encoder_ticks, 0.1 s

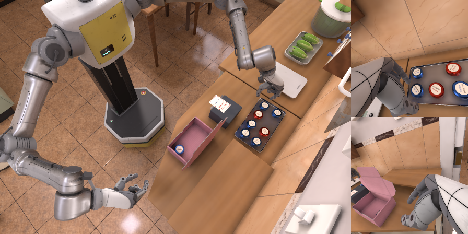R joints 28 65 -12 100 102 -60 27, 647 -337 169, -13 73 -67, 98 18 0, 16, tips 15 28 134, 17 73 135, 7 47 80, -11 43 71. L joints 78 59 -87 84 62 -59 86, 802 339 100, -1 -15 -99, -86 -50 8, 31, tips 13 -19 134, 16 -84 136, 7 -47 80, -11 -43 71. Torso joints 739. Base. Camera 806 -311 896, -29 31 -90, 74 67 -1
2369,2785,1917,3189,3210,1371,2359,16,15,28,134,17,73,135,7,47,80,-11,43,71,2935,2718,1062,3004,2749,1372,3030,31,13,-19,134,16,-84,136,7,-47,80,-11,-43,71,739,0,0,2048

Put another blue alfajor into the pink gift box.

2369,2785,1917,3189,3211,1370,2359,17,15,27,135,17,73,136,6,47,80,-11,43,71,2919,2685,1054,2928,2732,1372,3034,31,13,-19,134,16,-83,136,7,-47,80,-11,-43,71,739,0,0,2048
